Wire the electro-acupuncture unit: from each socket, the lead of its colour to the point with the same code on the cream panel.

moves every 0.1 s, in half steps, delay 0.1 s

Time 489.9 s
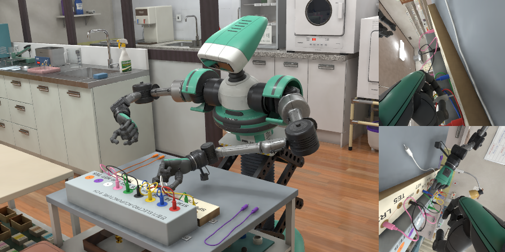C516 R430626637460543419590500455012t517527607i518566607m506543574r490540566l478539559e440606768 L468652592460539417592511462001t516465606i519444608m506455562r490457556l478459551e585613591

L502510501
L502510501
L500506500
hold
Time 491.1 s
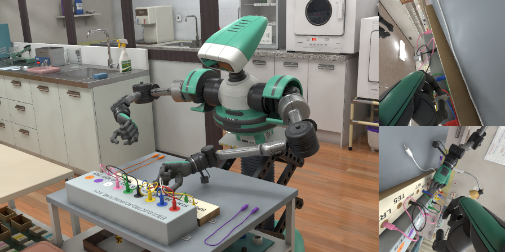C516 R430626637460543419590500455012t517527607i518566607m506543574r490540566l478539559e440606768 L468655592460539417591512461000t515464606i519444607m506455563r490457556l478459551e585615592

L505524498t505479487
L508528497
L507530494
L506528496e500504500
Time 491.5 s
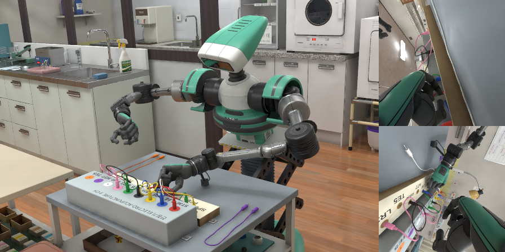C516 R430626638460542419590500455012t517527607i518566607m506543574r490540566l478539559e440606768 L468658592460538417591512461000t513463605i519443608m506455563r490457556l478459551e586616592

hold
L505516498
L503508497
L503500499
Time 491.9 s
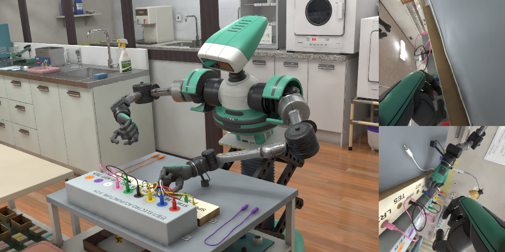C516 R430626637460543419590500455012t517527607i518566607m506543574r490540566l478539559e440606768 L468658592460539417591513461000t513463605i519443608m506455563r490457556l478459551e585616592

L503500499
hold
hold
hold
R487500499499502502500 Lt505484491i503516490
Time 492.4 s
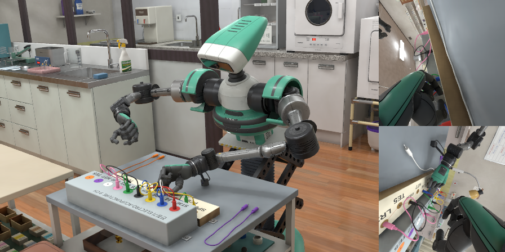C516 R430626637460543419590500455012t517527607i518566607m506543574r490540566l478539559e440606768 L468658592460539417592512461000t514463605i519444608m506455563r490457556l478459551e585616592

R470498498500506500500 Lt502494497i501506497
R445496496500512500500 L503500499t500501500i500500501
R422494494500518500500 L504500500t500501500i500499500
R407494494500520500500 L505494504t500502500i500499500
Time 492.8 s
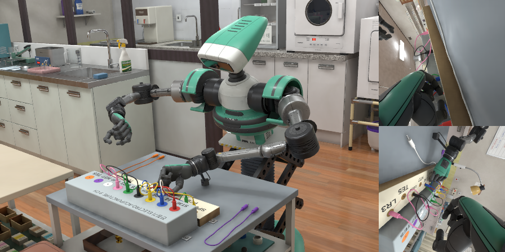C516 R421625637455542422587500450012t517527607i518566607m506543574r490540566l478539559e439607767 L468657592460539417592512461001t514464606i519442609m506455563r490457556l478459551e585616592

R402492495500520500500 L506484511t500502500i500499499
R405492494502520501500 L508462521504500500500t501505500i500496499m500500502r500501501l500501501
R413492495500518500500e490498472 L509442530510498498500t502504501i499495499m500501505r500502504l501502503
R435494498499514502500 L504426537521494492500m500502507l500502505
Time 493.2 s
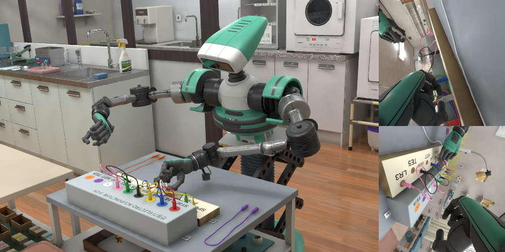C516 R400624635444543429579500438012t517527607i518566607m506543574r490540566l478539559e437609761 L470652596461541418592512462006t514468606i519439608m506455564r490458557l478459552e586614591

R459496500499508502500 L499420543532492486500t502501501i499499500m500501507r500501507e476438494
R480500500 L498428549543490482500m500500506e469438495
R494498499500502500500 L496442555547490481500r500500504l501500502e462450501
L494460559552488481500t501500500r500500502e462464503
